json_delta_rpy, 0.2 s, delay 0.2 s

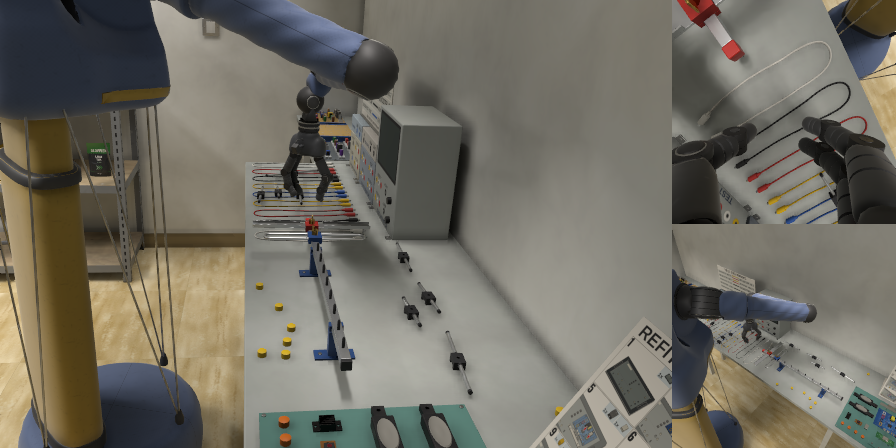R 496 -321 117, -1 0 -100, -33 95 1, 57, tips 0 -47 177, 15 33 178, -15 31 178. Base. Camera -588 -1599 676, 64 67 -37, 74 -67 6

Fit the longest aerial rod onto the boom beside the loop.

{"arm": {"position": {"x": 30.4, "y": 43.5, "z": -4.3}, "rotation": {"roll": -0.2, "pitch": -0.3, "yaw": -4.1}, "grip": 0.23, "thumb": {"thumb_x": 0.0, "thumb_y": 5.0, "thumb_z": 0.0}, "middle": {"middle_x": 0.0, "middle_y": 1.5, "middle_z": 0.0}}}
